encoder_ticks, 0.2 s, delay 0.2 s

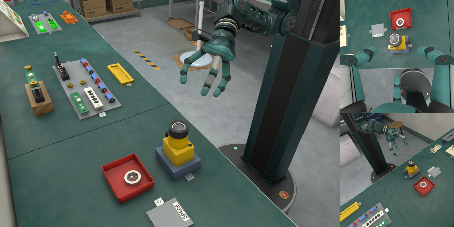R joints -5 -8 123 40 -60 119, 468 112 241, 50 15 -85, -45 -80 -40, 99, tips 0 -58 152, 50 29 152, -50 29 152. Torso joints 840. Base. Camera 853 607 636, -39 -68 -62, -87 49 1
1989,1959,3442,2506,1364,3401,99,0,-58,152,50,29,152,-50,29,152,840,0,0,2048

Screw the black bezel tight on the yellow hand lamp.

done
